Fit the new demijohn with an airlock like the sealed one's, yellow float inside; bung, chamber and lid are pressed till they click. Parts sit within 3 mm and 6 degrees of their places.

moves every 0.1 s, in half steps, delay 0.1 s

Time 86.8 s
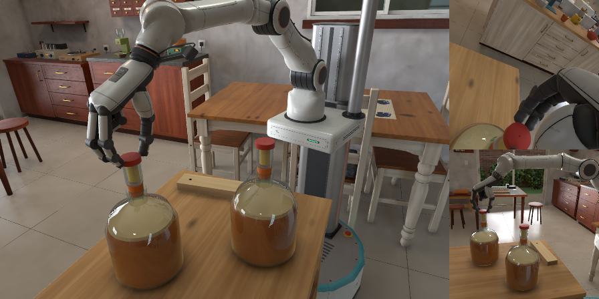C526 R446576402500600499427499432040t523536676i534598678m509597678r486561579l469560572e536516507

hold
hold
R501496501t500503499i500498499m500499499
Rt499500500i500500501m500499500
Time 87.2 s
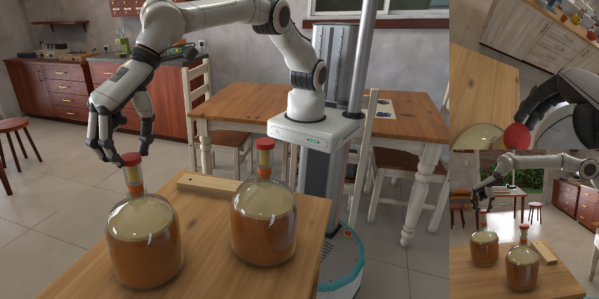C526 R447576403500600499427499432040t523536676i534598678m509597678r486561579l469560572e536515508

R500494503t500499500i500501500m500501500
R501494504t500499500i500502500m500502500
R501488504t500498500i500502499m500503500
R501484501t500497500i500503500m500503500
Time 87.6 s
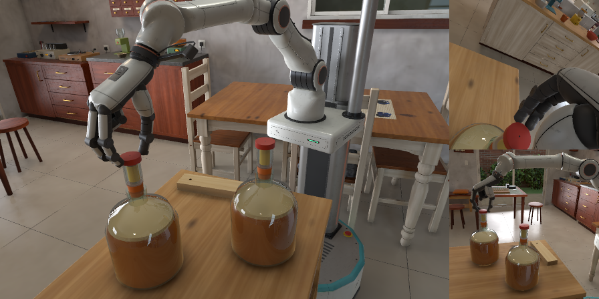C526 R447575403500600499427499432043t522535676i534599678m509599678r486561579l469560572e536515508

R501482501r500498503l501498503
R501484501i500501500r500496505l500498504
Rt499499500r500497509l501497508
Rr500499506l500499505
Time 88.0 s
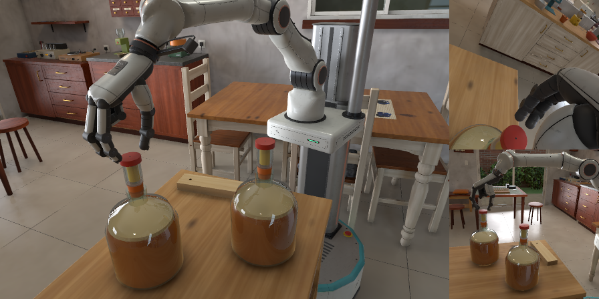C526 R447572403500600499427499432048t522532676i534602678m509602678r486559582l469558575e536516507

Rr500500504
Rr500500503l500500502
Rt500502500i500497500m500497500r500499505l501499505
Rt500508500i500491500m500491500
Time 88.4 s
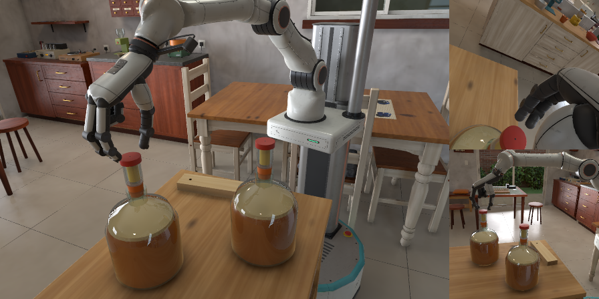C526 R447572403500600499427499432049t521532676i534602678m509602678r486558589l469557580e536516507

Rt500511500i500488500m500488500
Rt500511500i500487500m500487500
Rt500510500i500494500m500494500
Rt500503500i500494500m500494500
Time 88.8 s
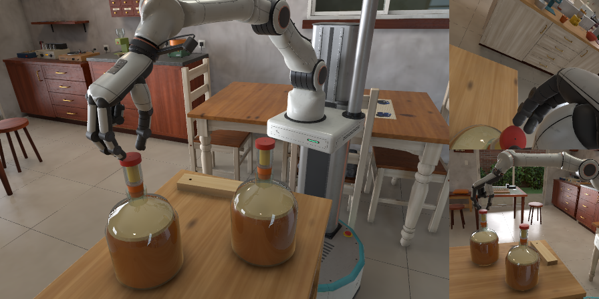C526 R447572403500600499427499432026t522542676i534590678m509589678r486557593l470556585e536516507

Rt500503500
Rt500503499i499497499m500497499
Rt501517495i498492497m499492496r500501497l501500497
Rt499500500i500499500m500499500r500500501l501500500
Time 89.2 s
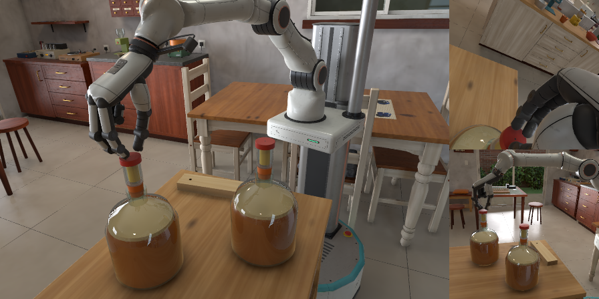C526 R447572403500600499427499432015t522547676i534584678m509584678r486557593l470556585e536516507

Rt501508498i500495499m500496499r500500499l500500498
Rt502515495i499492498m500493497r500501496l500501497
Rt500496502i501503501m500503501r500500501l500500501
R500502503i501507502
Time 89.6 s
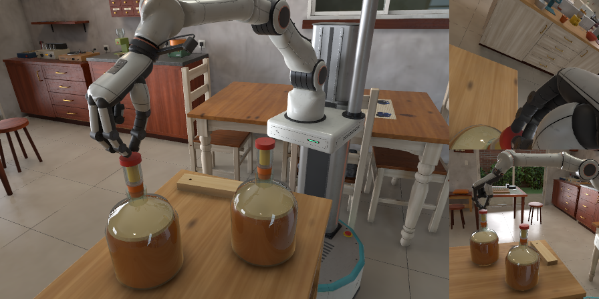C526 R447572403500600499427499432000t523560673i533577676m509577675r486557591l470556582e536516507

R500508503r499500503
R501510504r499500501
R501510504
R500514503
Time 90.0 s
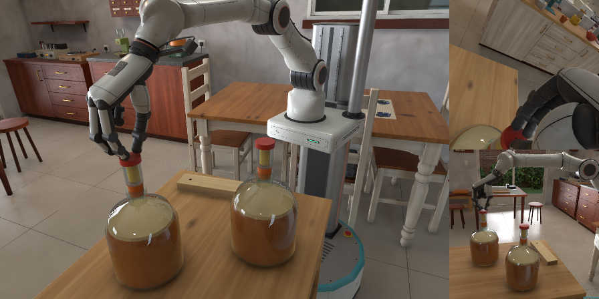C526 R447573403500600499427499432012t521550677i534583678m509583678r486557593l470556585e536516507

R500518503
R501524501
R503528503
R501532504m500501500
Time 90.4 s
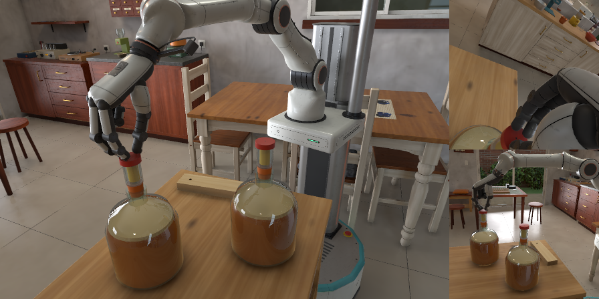C526 R446573403499600498427498432013t521549677i534583678m509583678r486557594l470556585e536515508

R500536503
R500542503
R500546503
R500550503t500501499
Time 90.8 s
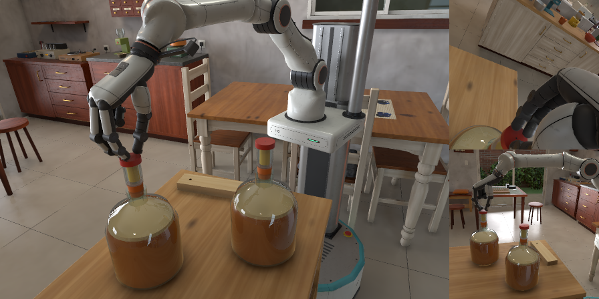C526 R447573403499600498427498432013t521549677i534583678m509584678r486557594l470556585e536515508

R500556503
R500560503i500501501
R500566503i500501500
R499502501503500497500t501506499i500498500m500498500r500500498l500500498
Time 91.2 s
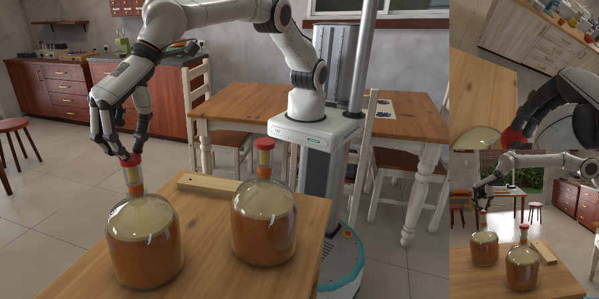C526 R447573403498600497427497432014t521548676i533583678m509583677r486557594l470556585e536515508

Rm500498499r500501497l500500497
Rr500501496l501501497
Rt500504499i500498499m500498499r500501497l501501497
Rt500504499r500501497
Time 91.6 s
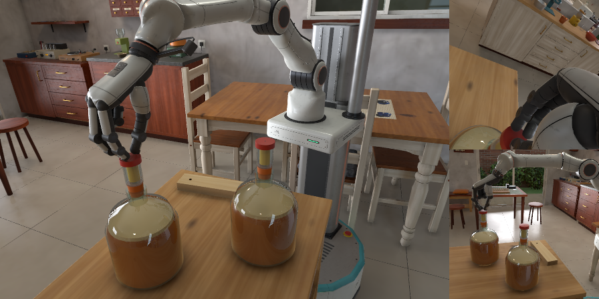C526 R446573402500600498427499432008t522553675i534582678m509582677r486558591l469556582e536516508

R503502503t500504499i499497499m500498500l500500498
R504496504503500500500t500504499r500501497l500500498
R503488503t501504499m500498499r500501496l500501497
R503484503t499492502i501504501m500504501r500500503l500500502
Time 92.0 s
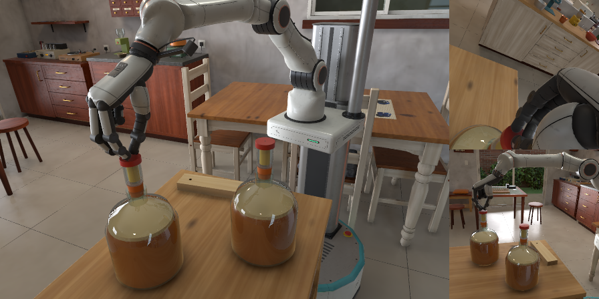C526 R446573403500600499427499432001t522557674i533579677m509580676r486558587l469557579e536516507

Rt499491503r500500505
Rm500504502
R500498503r500500503l500500502
Rl501500502
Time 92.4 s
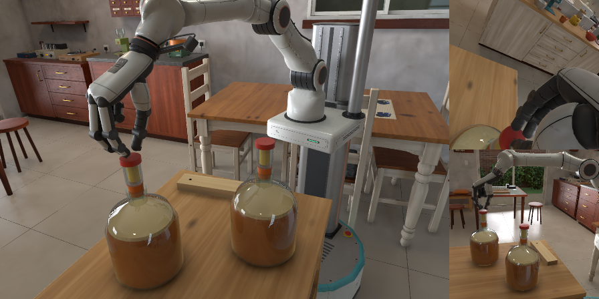C526 R447571403500600499427499432012t521550677i534583678m509583677r486559591l469557581e536516507

R501494504t500496500i500504500m500503500r500499502
R503482503t500491500i500510500m500509500l501499502
R504468507t500486500i500514500m500514500r500499501
R510458515t500484500i500516500m500517500
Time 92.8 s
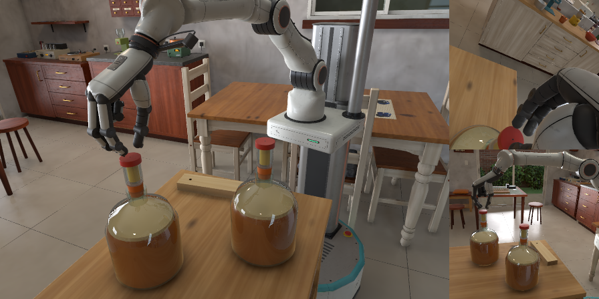C526 R447569403499600499427499432025t521543677i534590678m509590678r486558593l470556584e536516507

R520454528t500483500i500517500m500517500
R534452545t500487500i500512500m500512500
R543452556
R543458559
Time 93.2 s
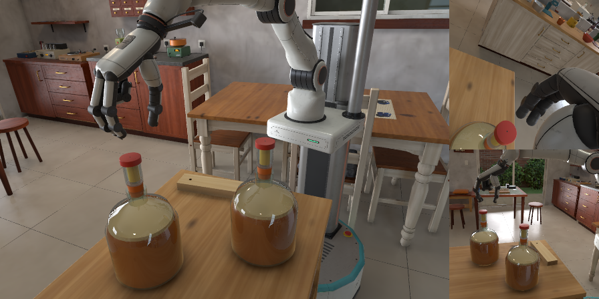C526 R452560410499600499427499432063t521524677i534609678m509609678r486557593l470556584e540508513

R537466554
R529476539
R519484524
R509494511
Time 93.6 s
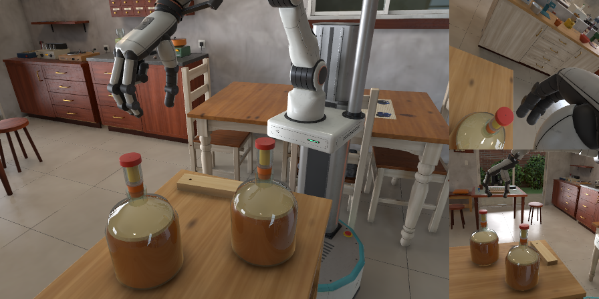C526 R459553419499600499427498432066t521523677i534610678m509610678r486557593l470556584e549497523

hold
hold
hold
hold
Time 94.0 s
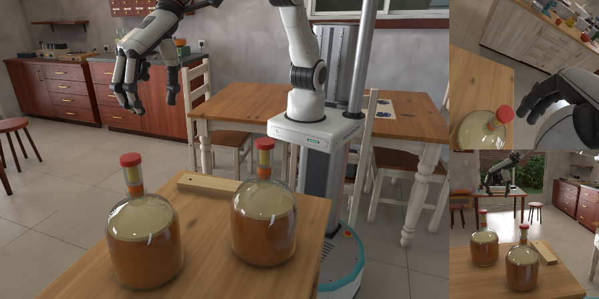C526 R460553420499600499427499432066t521523677i534610678m509610678r486557593l470556584e549497524

hold
hold
hold
hold
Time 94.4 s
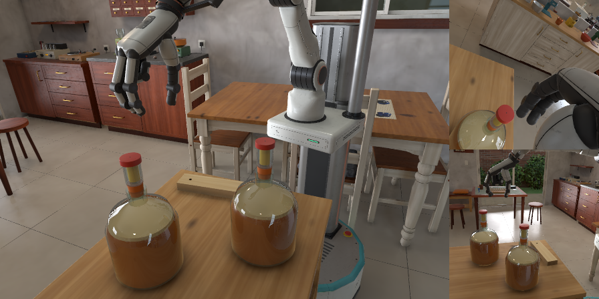C526 R460553420500600500427499432066t521523677i534610678m509610678r486557593l470556584e549497524

hold
hold
hold
hold
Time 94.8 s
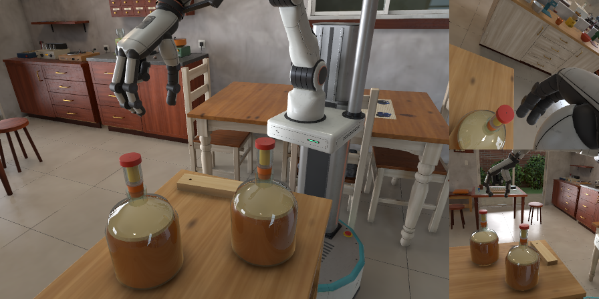C526 R460553420500600500427499432066t521523677i534610678m509610678r486557593l470556584e549497524

done
